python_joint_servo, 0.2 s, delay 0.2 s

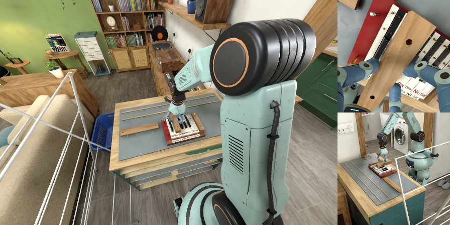R joints -5 21 111 -1 43 95, 452 39 128, 0 0 -100, 1 -100 0, 34, tips 0 -30 147, 17 13 144, -19 13 145. Torso joints 317. Base. Head -14 49. Camera 44 191 687, 64 -16 -75, -25 -97 0
arm.servo_j([-0.087, 0.374, 1.940, -0.010, 0.748, 1.659])
arm.gripper.move(0.034)
arm.move_thumb(0.000, -0.030, 0.147)
arm.move_index(0.017, 0.013, 0.144)
arm.move_middle(-0.019, 0.013, 0.145)
torso.move(0.317)
base.move(0.000, 0.000, 0.000)
head.move(-0.250, 0.851)

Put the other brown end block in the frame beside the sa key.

arm.servo_j([-0.201, 0.403, 1.919, -0.013, 0.739, 1.775])
arm.gripper.move(0.019)
arm.move_thumb(0.000, -0.020, 0.144)
arm.move_index(0.014, 0.008, 0.142)
arm.move_middle(-0.016, 0.009, 0.143)
